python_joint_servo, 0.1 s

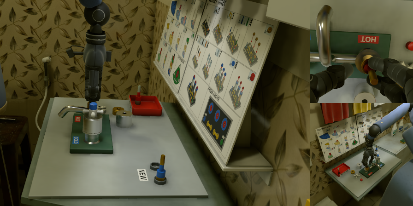R joints 124 18 -103 129 -66 24 96, 506 51 110, -1 2 -100, -28 96 3, 22, tips 0 -25 176, 15 20 176, -15 20 176. Torso joints 506. Camera 816 -1072 510, -9 94 -33, 99 13 10
arm.servo_j([2.173, 0.310, -1.801, 2.244, -1.149, 0.425, 1.679])
arm.gripper.move(0.022)
arm.move_thumb(0.000, -0.025, 0.176)
arm.move_index(0.015, 0.020, 0.176)
arm.move_middle(-0.015, 0.020, 0.176)
torso.move(0.506)

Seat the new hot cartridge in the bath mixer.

arm.servo_j([2.173, 0.292, -1.808, 2.242, -1.162, 0.423, 1.685])
arm.gripper.move(0.036)
arm.move_thumb(0.000, -0.025, 0.177)
arm.move_index(0.015, 0.033, 0.182)
arm.move_middle(-0.015, 0.034, 0.182)
torso.move(0.505)
